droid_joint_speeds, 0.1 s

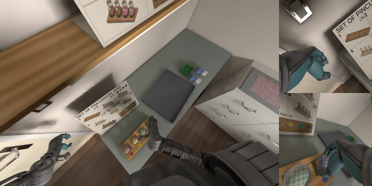R joints -29 23 -47 122 -44 -81 83, 225 -112 82, 0 0 -100, 89 -46 0, 55, tips 14 11 124, 24 81 125, 6 81 126, -10 41 57. L joints -23 118 -41 138 -12 -45 134, 296 428 209, 0 2 -100, -96 -28 -1, 29, tips 15 -25 124, 24 -69 125, 6 -69 126, -10 -40 66. Torso joints 613. Base. Head -19 69. Camera 213 -18 872, 34 -12 -93, -33 -94 0

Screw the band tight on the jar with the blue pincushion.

[0.00, 0.00, 0.00, 0.00, 0.00, 0.00, 0.00, 0.30, 0.000, 0.000, 0.000, 0.000, 0.012, 0.000, 0.000, 0.013, 0.000, 0.000, -0.005, 0.029, 0.00, 0.00, 0.00, 0.00, 0.00, 0.00, 0.00, 0.69, 0.000, 0.000, 0.000, 0.000, 0.000, 0.000, 0.000, 0.000, 0.000, 0.000, 0.000, 0.000, 0.000, 0.000, 0.000, 0.00, 0.00, 0.00]
